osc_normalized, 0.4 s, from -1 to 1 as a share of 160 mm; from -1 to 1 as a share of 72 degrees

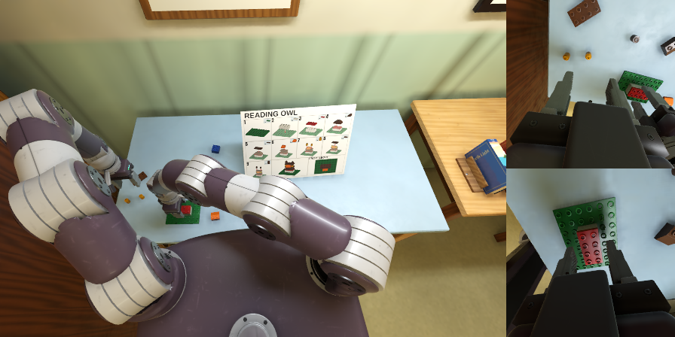R 340 235 50, 0 0 -100, 100 -9 0, 49. L 417 397 143, 0 0 -100, 0 -100 0, 54. Base. Camera 8 -3 923, 48 -5 -88, -10 -99 0

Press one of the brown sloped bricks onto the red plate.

[0.046, -0.453, 0.295, -0.002, 0.000, 0.000, -0.04, -0.085, -0.363, -0.051, 0.004, 0.001, -0.032, -0.15, 0.000, 0.000, 0.000]
